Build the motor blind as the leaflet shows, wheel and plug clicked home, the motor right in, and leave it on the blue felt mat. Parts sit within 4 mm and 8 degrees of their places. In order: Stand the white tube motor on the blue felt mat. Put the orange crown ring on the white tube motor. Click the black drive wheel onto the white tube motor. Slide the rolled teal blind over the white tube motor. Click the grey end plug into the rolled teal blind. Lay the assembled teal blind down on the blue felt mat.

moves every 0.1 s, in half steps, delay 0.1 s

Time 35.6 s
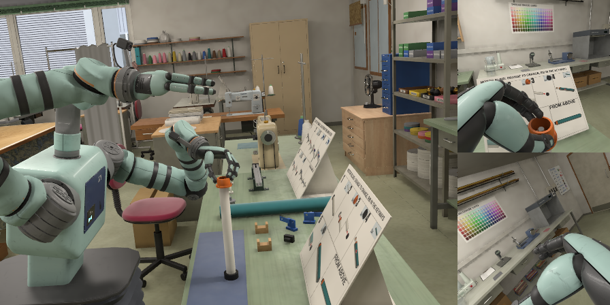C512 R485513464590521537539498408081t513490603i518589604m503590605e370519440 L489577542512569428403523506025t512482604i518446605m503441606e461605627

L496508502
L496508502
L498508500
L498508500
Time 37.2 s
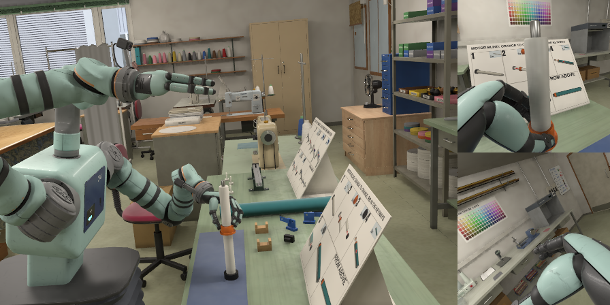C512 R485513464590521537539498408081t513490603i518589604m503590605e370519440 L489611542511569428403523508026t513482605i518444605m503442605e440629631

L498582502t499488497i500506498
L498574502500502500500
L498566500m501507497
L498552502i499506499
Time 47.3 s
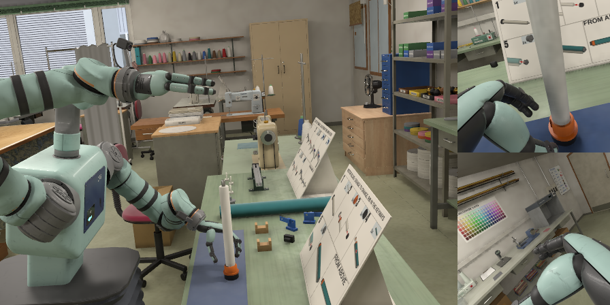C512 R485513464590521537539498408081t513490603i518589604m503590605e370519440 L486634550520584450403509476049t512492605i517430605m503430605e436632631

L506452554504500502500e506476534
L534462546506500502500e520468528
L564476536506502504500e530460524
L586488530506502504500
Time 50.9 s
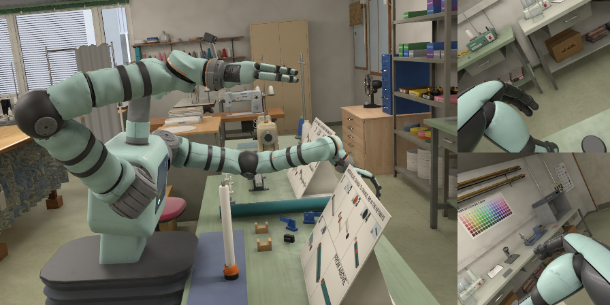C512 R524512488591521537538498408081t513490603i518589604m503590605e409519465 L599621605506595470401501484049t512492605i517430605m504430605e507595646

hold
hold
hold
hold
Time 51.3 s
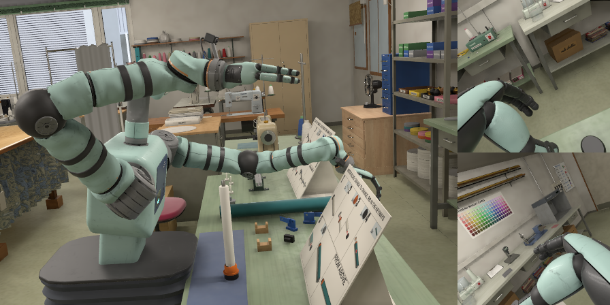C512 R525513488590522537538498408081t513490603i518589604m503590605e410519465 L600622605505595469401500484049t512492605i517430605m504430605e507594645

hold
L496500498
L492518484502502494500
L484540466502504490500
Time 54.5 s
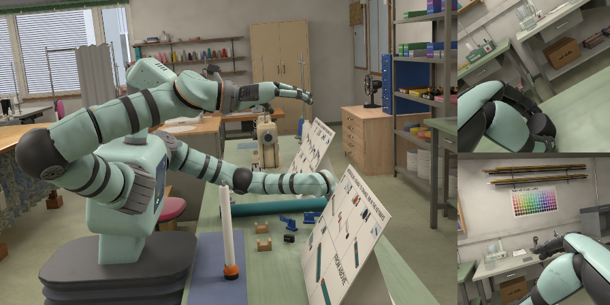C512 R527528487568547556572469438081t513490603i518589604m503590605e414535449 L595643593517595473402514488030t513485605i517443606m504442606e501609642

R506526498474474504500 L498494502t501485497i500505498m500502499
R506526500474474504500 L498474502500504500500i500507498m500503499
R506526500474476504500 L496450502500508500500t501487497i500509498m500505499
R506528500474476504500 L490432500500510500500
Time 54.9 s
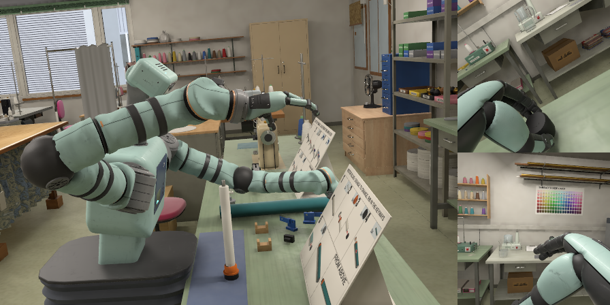C512 R529535486556559558583462460081t513490603i518589604m503590605e417538446 L595639593516595473402514490027t513482604i518442605m504441605e502608643

R506528500474474504500 L484418494498512500500m500506498
R504528500472474504500 L472412486498514500500e510472520
R504526502472474504500 L458412480500514500500
R506526502474474504500 L448412476500514500500
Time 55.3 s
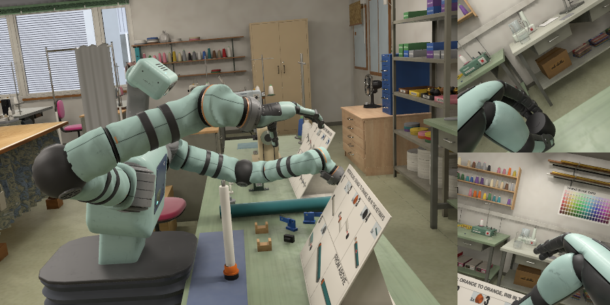C512 R530542486542572554590459485081t513490603i518589604m503590605e423542443 L590622590514595471401514499027t513482604i518443605m504442605e503603647

R506528502474474504500 L446408474500514500500
R506528502474476504500 L446410474500514502500
R506528502474476504500 L446410474500514502500
R506528502474476504500 L444410472500514502500
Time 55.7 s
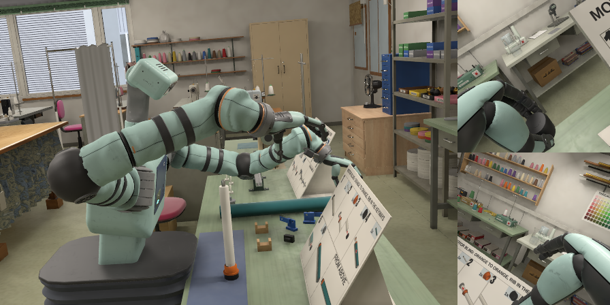C512 R532550486530584546592462510081t513490603i518589604m503590605e429544442 L579603585511595470401515509027t513482604i518443605m504442605e505597650

R506526502476476504500 L444410472500514502500
R504522502480480502500 L446410472500514502500
R502516502484484502500 L446410472500514502500
R500506502490492502500 L444412474500514500500
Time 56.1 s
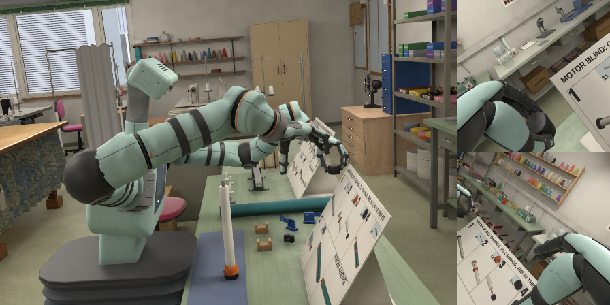C512 R533556485521591536589467532081t513490603i518589604m503590605e436545441 L567584578508595469403514519027t513482604i518443605m504442605e508588650

R498500502 L444420474498514500500
L440440472498514502500
L438462468500514502500
L436484468500514500500
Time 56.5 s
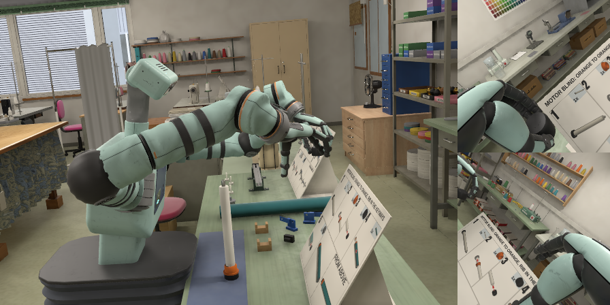C512 R533557485519592534589469534081t513490603i518589604m503590605e438545441 L554570572505595468405514529027t513482604i518443605m504442605e510577649

L434498468500514500500
L434504468500514502500
L434504468498514502500
L444502472498512502500
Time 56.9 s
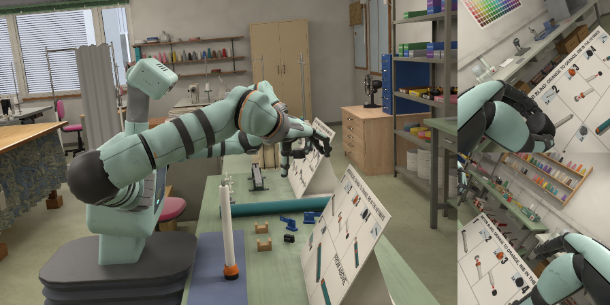C512 R533557485519592534589469534081t513490603i518589604m503590605e438545441 L540570564502595468409514538027t513482604i518443605m504442605e510575648

L456500480500510502500e504504486
L474500490
hold
hold
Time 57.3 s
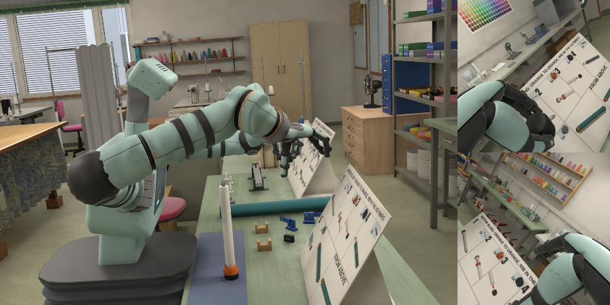C512 R533557485519592534589469534081t513490603i518589604m503590605e438545441 L532570560499595468411514543027t513482604i518443605m504442605e511575646

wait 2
R496496502
R496494504
R494492504
hold
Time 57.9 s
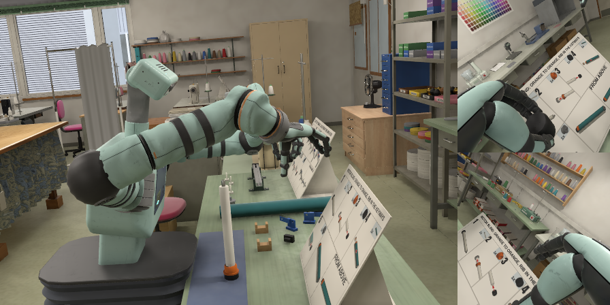C512 R533557485519592534589469534081t513490603i518589604m503590605e438545441 L533570560499595468411514543027t513482604i518443605m504442605e511575646

hold
hold
B496498500
B486493500
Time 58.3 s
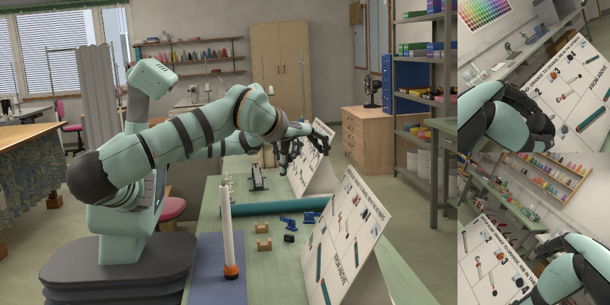C512 R533556485519592534589469534081t513490603i518589604m503590605e437545441 L533570560499595468411514543027t513482604i518443605m504442605e511575646

B474487500
B463482500
B454478500
B448475500
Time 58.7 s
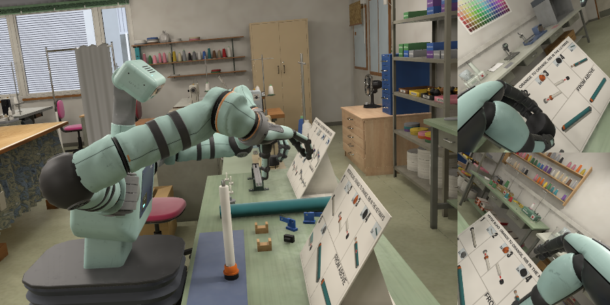C512 R520556480519592533589469534081t513490603i518589604m503590605e426545436 L520570555499595468411514543027t513482604i518443605m504442605e500574641

B447475500
B451476500
B457479500
B467484500
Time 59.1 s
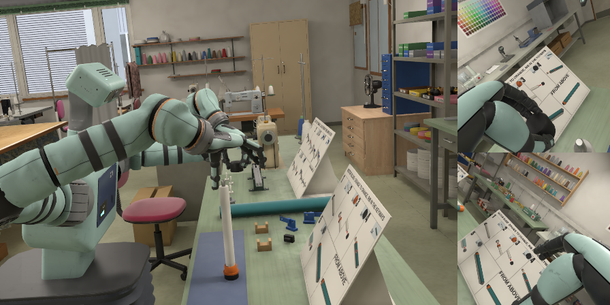C512 R496556468519592534589469534081t513490603i518589604m503590605e404545425 L496570543499595468411514543027t513482604i518443605m504442605e478575630

B479490500
hold
L506500506
hold
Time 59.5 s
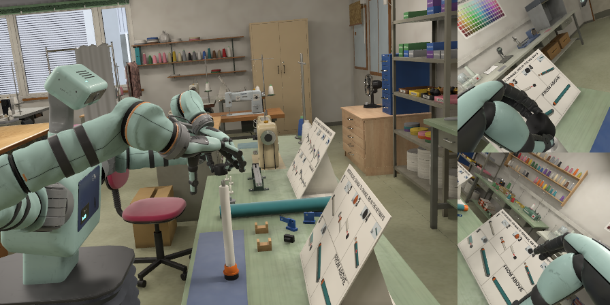C512 R489556465519592534589469534081t513490603i518589604m503590605e395545421 L489570540499595468411514543027t513482604i518443605m504442605e467575626

hold
hold
hold
hold
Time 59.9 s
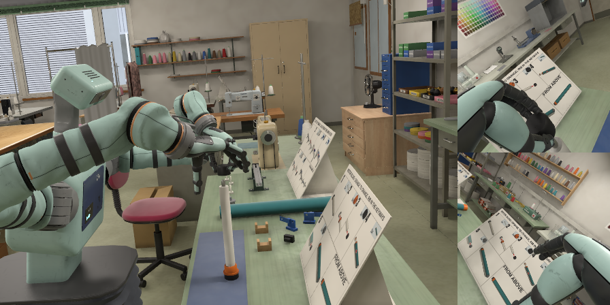C512 R490556465519592534589469534081t513490603i518589604m503590605e394545421 L490570540499595468411514543027t513482604i518443605m504442605e468575626

hold
R502498504
L500500504502500502500
L496502502504500504500
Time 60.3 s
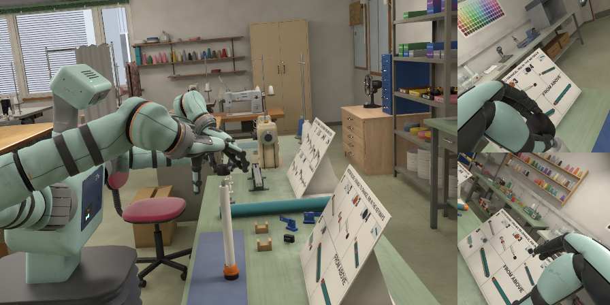C512 R490557465519592534589469534081t513490603i518589604m503590605e395545421 L490571540499595468411513543027t513482604i518443605m504442605e468575626

L496504502502500504500
L498506502
L500508504
L498508504
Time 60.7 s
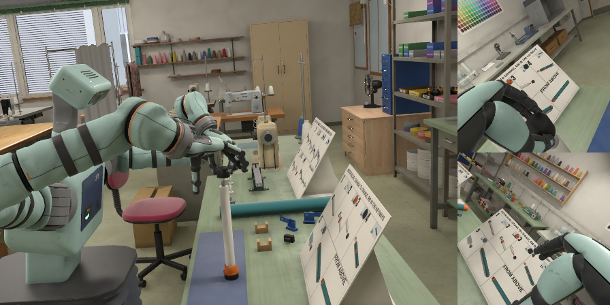C512 R490556465519592534589469534081t513490603i518589604m503590605e394545421 L490572540496595469411511544027t513482604i518443605m504442605e468575626

L498506502
L498506502
R496496502 L496508502
L496508502t502487498i499509498
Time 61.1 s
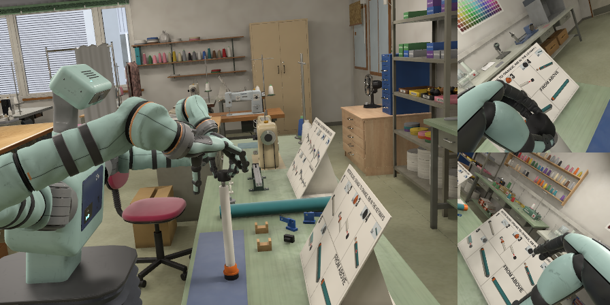C512 R490556465519592534589469534081t513490603i518589604m503590605e394545421 L490575541496595469411511544027t513482604i518443605m504442605e468577626

L498510502
L500512502
L500490502
hold
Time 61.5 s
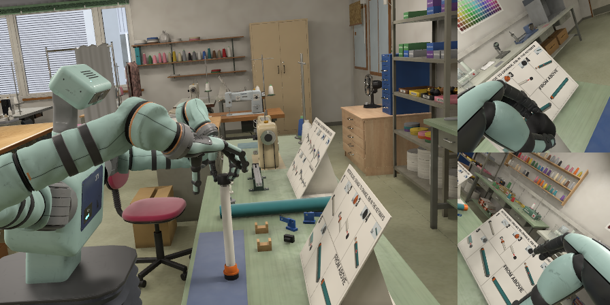C512 R490557465519592534589469534081t513490603i518589604m503590605e394545421 L490577541496595469411510544027t514482605i518443606m504442605e467579627

hold
hold
hold
hold
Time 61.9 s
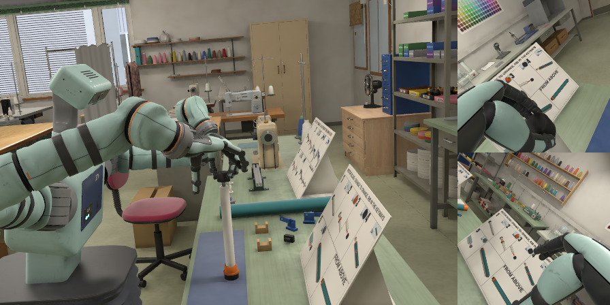C512 R490556465519592534589469534081t513490603i518589604m503590605e394545421 L490575541496595469411511544027t514482605i518443606m504442605e468577627

L498488502
L496482502
L496486502
Lt500486497m501504499
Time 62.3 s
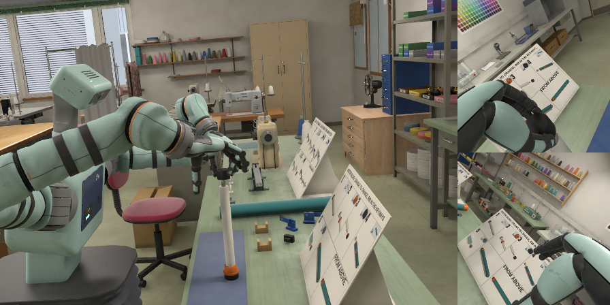C512 R490556465519592534589469534081t513490603i518589604m503590605e394545421 L490573541496595469411511544027t514482605i518443606m504442605e468576626

hold
L498496502
L498498502502500500500
L496502500506500500500
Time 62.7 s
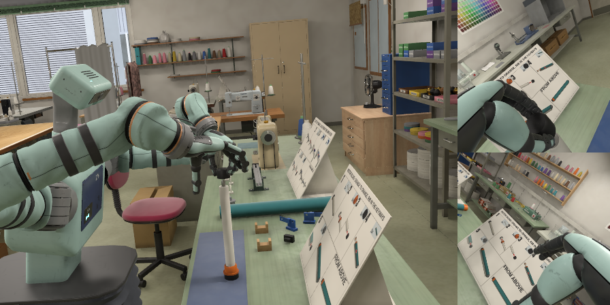C512 R490556465519592534589469534081t513490603i518589604m503590605e394545421 L490573541496595470411510544027t513482605i518443606m504442605e468575626

L496504498510500500500
L496506498508502500500
L498506500
L498508502500500500500
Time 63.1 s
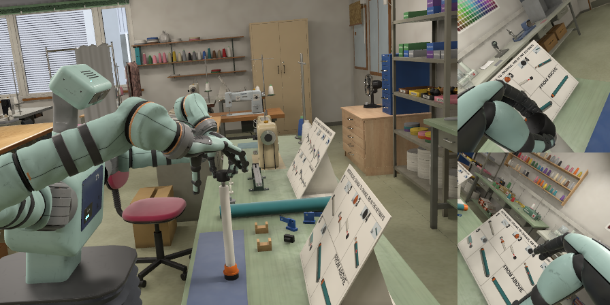C512 R490556465519592534589469534081t513490603i518589604m503590605e394545421 L489574540496597475411508545027t513482605i518443606m504442605e468573625

L498508504
L498508504
L498508502
L496508502
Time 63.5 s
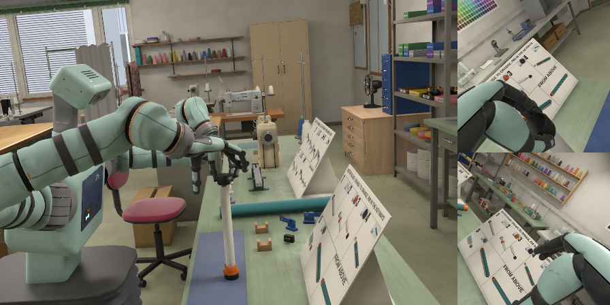C512 R490556465519592534589469534081t513490603i518589604m503590605e394545421 L490577540496597475411508545027t513482605i518443606m504442605e468575625

L496508502
L498508502
L498508502
L498508502
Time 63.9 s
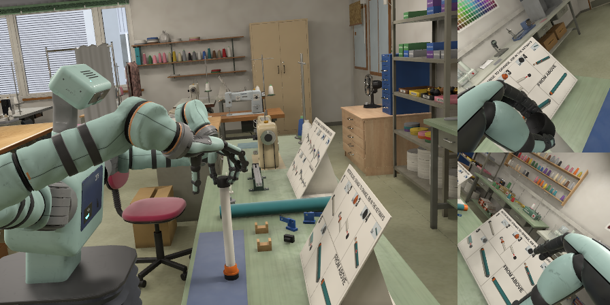C512 R490556465519592534589469534081t513490603i518589604m503590605e394545421 L489579540496597475411508545027t513482605i518443605m505442605e468576626

hold
L500498502
hold
hold
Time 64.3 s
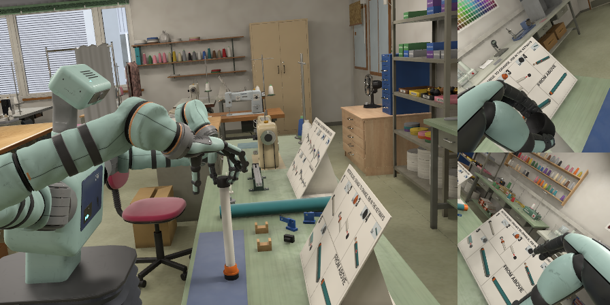C512 R490556465519592534589469534081t513490603i518589604m503590605e395545421 L489578540496597475411508545027t513482605i518443606m505442605e468576626

hold
hold
hold
Lt500492499i499505499m500502500
Lt500499500i500501500m500501500
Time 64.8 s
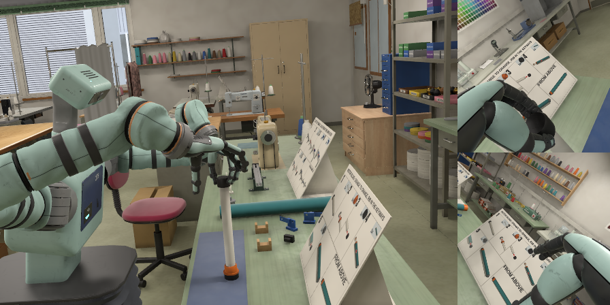C512 R490556465519592534589469534081t513490603i518589604m503590605e394545421 L489578540496597475411508545027t513482605i518443606m505442605e468576626

L498502502t500501500i500499500m500499500
Lt500501500i500498500m500498500
Lt500501500i500498500m500497500
L498494502t500502500i500497500m500497500
L498478502t500507500i500491500m500493500
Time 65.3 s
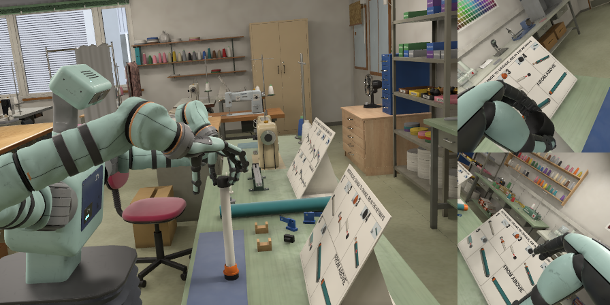C512 R490556465519592534589469534081t513490603i518589604m503590605e394545421 L489579540496597475411508545031t513484605i518441606m505440605e468577626

L498462504t500509500i500489500m499491500
L496454512m499492500
L496454524t500503500
L496474548498498498500
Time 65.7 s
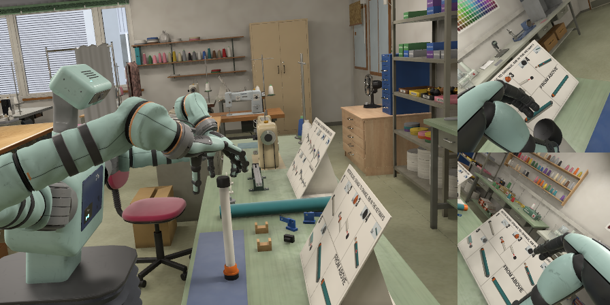C512 R490556465519592534589469534081t513490603i518589604m503590605e394545421 L489573541496597475411508545048t513492605i518431606m504431605e468571626

L496494574498498496500e482520558
L496510592498498496500
L496518598498498496500
L496522600498498496500e454544580
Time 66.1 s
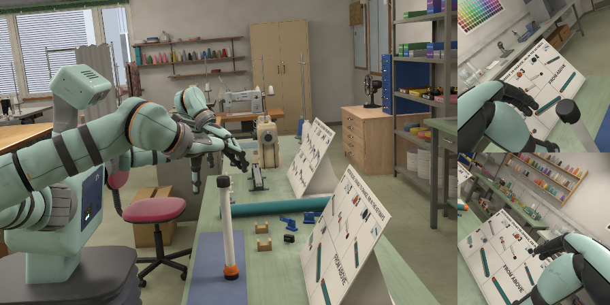C512 R490556465519592534589469534081t513490603i518589604m503590605e394545421 L489571555499596473411511543050t513493605i518429606m504430605e464573639

L494522602498498494500e446548576
L494522602e438546574
L496522602500498496500e434544568
L496522602500498496500e430546560
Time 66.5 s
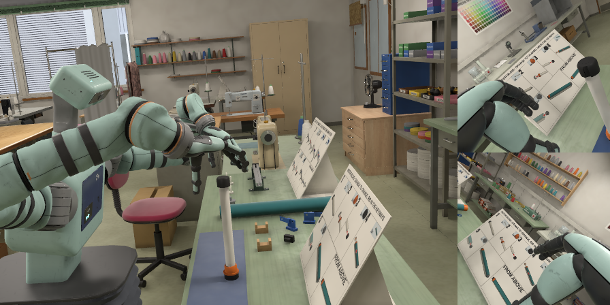C512 R490556465519592534589469534081t513490603i518589604m503590605e394545421 L489576577503596471411515542050t513493605i518429606m504430605e452583657

L496524602500498496500e428548552
L496524602498498496500e426548544
L496524602498498496500e428548536
L496522602500496496500e432546526
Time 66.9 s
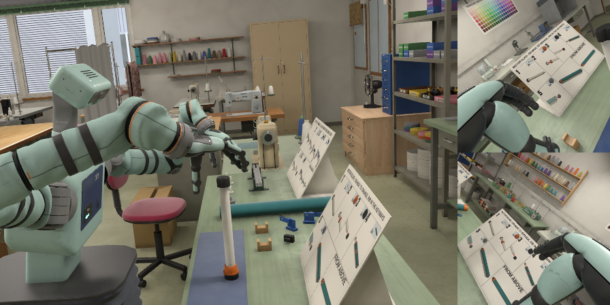C512 R490556465519592534589469534081t513490603i518589604m503590605e394545421 L489581599507595470411520540050t513493605i518429606m504430605e436593669

L496522602500496496500e438546516
L496522600500498496500e444544510
L496524596500498496500e452540506
L496520584500498496500e462530502
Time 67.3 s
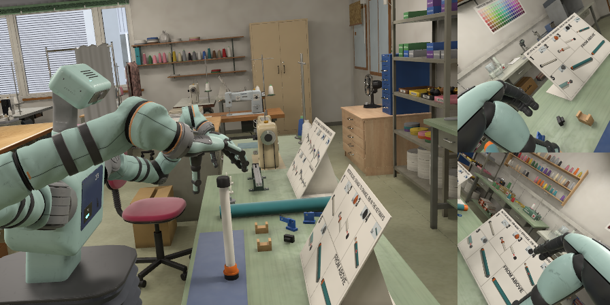C512 R490556465519592534589469534081t513490603i518589604m503590605e394545421 L489586621511594468411524538050t513493605i518429606m504430605e422604673

L496514564500498498500e474522500
L498506536
L498502512
hold
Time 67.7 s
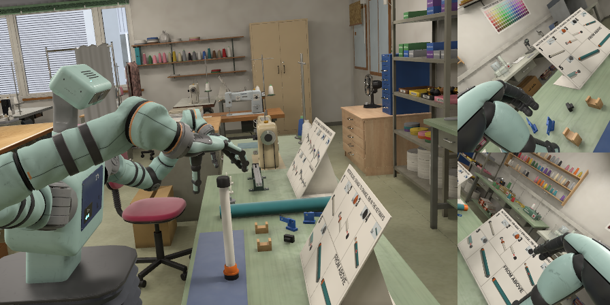C512 R490556466519592534589469534081t513490603i518589604m503590605e395545421 L489590635514594468411526537050t513493605i518429606m504430605e416608674

hold
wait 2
L498498500
L498498498
hold
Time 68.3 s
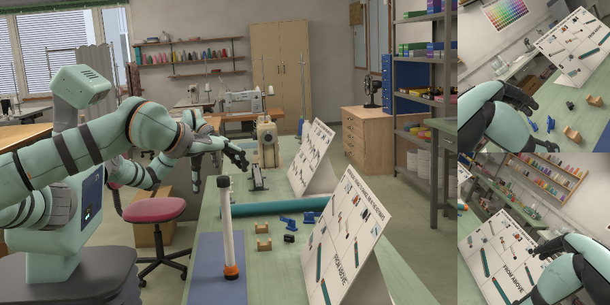C512 R490556465519592534589469534081t513490603i518589604m503590605e395545421 L489590635513594468411525537050t513493605i518429606m504430605e416608674

hold
hold
B500502500
B501507500
B502514500
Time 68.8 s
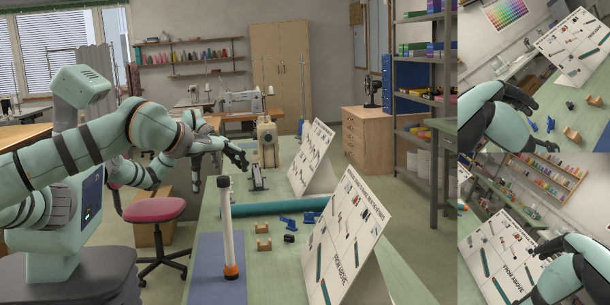C512 R490556465519592534589469534081t513490603i518589604m503590605e395545421 L489590635513594468411525537050t513493605i518429606m504430605e416608674

B503522500
B503530500
B504537501
B505544501
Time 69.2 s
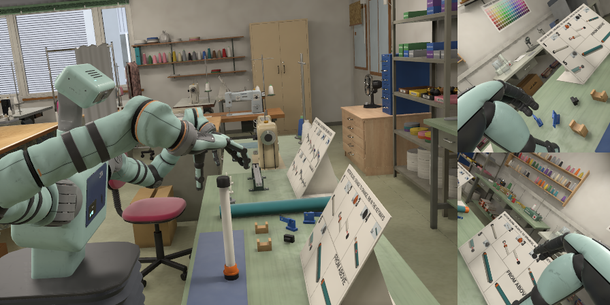C512 R491557474519592534589469534081t513490603i518589604m503590605e396545430 L490590644513594468411525537050t513493605i518429606m504430605e417609683

B506549501
B506554500
B507559500
B507563501
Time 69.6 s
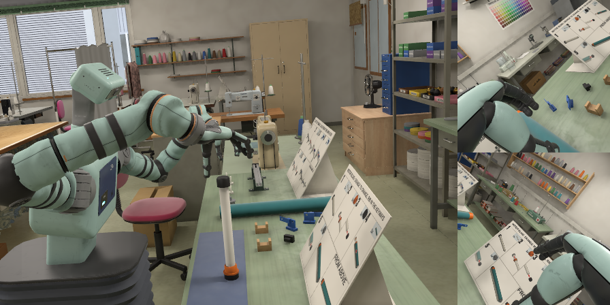C512 R494556496519592534589469535081t513490603i518589604m503590605e399545452 L493590666513594468411525537050t513493605i518429606m504430605e419608704

B507566501
B508568501
B508569501
B508570501
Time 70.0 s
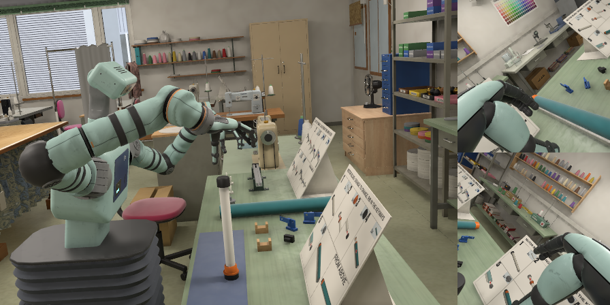C512 R498556526519592534588469535081t513490603i518589604m503590605e403545481 L496590695513594468411525537050t513493605i518429606m504430605e423608733

B508569501
B508567501
B507565501
B507562501
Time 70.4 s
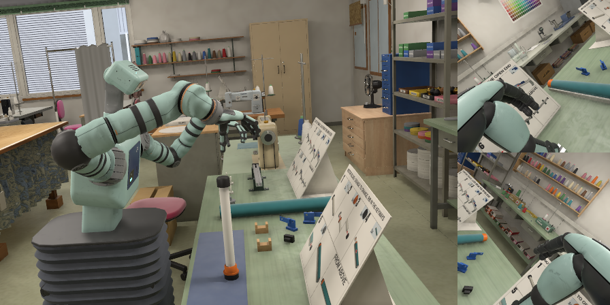C512 R502556557519592534588469535081t513490603i518589604m503590605e407545511 L500590726514594468410525537050t513493605i518429606m504430605e426608764

L496496498500500498500 B507559500
B506554500
B505548501
B505542501
